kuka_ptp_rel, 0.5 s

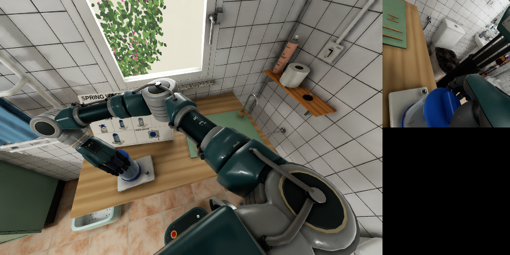R joints 85 -5 -96 66 111 -112 -139, 438 109 178, 0 0 -100, -83 -55 0, 82, tips 15 -1 124, 21 96 125, 4 96 125, -13 94 122, -27 95 107. Torso joints 806. Base. Head -31 53. Camera 118 -38 659, 51 -31 -80, -51 -86 0

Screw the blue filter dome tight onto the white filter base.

PTP_REL {A1 -1.16, A2 4.68, A3 2.49, A4 1.10, A5 5.65, A6 6.96, A7 17.44}
GRIP(64.2)
SET_thumb({thumb_x 1.1, thumb_y 20.8, thumb_z 0.2})
SET_index({index_x -1.1, index_y -11.5, index_z 0.9})
SET_middle({middle_x 0.7, middle_y -5.7, middle_z 0.0})
SET_ring({ring_x 0.0, ring_y -2.7, ring_z 0.0})
SET_little({little_x -0.1, little_y -3.4, little_z 1.2})
SET_torso({t1 -1.7})
